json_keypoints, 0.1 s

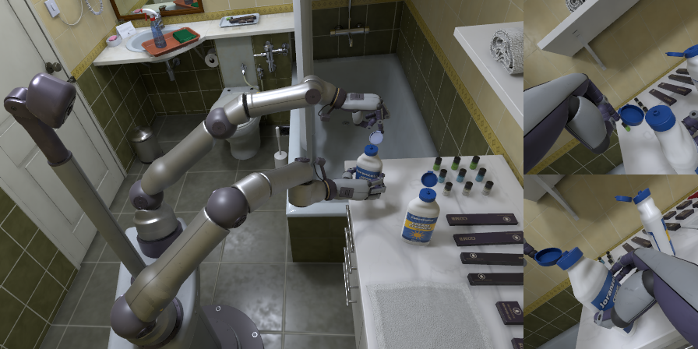R 744 89 105, 65 68 -34, 73 -69 0, 72, tips 16 8 137, 27 97 138, 5 96 138, -15 91 134. L 803 154 225, 45 -18 -87, -82 30 -49, 0, tips 23 -48 89, 22 -52 137, 6 -36 99, -11 -31 88. Camera 382 -668 922, 3 72 -69, 98 -16 -13
{"right": {"points": [666.8, 7.4, 146.3, 711.0, 120.6, 105.0, 777.5, 57.6, 104.9], "thumb": [16.5, 8.2, 136.9], "index": [26.6, 96.5, 137.9], "middle": [5.5, 96.2, 137.5], "ring": [-15.3, 90.6, 133.9]}, "left": {"points": [748.1, 175.9, 329.7, 794.5, 157.5, 220.1, 810.9, 151.4, 229.8], "thumb": [23.3, -47.9, 88.9], "index": [22.5, -52.0, 137.1], "middle": [5.5, -36.4, 98.5], "ring": [-10.9, -30.7, 88.3]}}

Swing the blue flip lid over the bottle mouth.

{"right": {"points": [666.7, 7.6, 146.3, 716.2, 115.8, 104.9, 772.0, 63.0, 105.0], "thumb": [18.6, 44.4, 130.8], "index": [24.6, 71.5, 135.9], "middle": [5.5, 82.3, 135.6], "ring": [-15.4, 86.0, 132.9]}, "left": {"points": [746.9, 174.3, 329.7, 793.3, 155.9, 220.1, 809.7, 149.8, 229.8], "thumb": [23.8, -47.4, 88.2], "index": [22.6, -52.4, 137.2], "middle": [5.5, -36.3, 98.4], "ring": [-11.0, -30.7, 88.5]}}
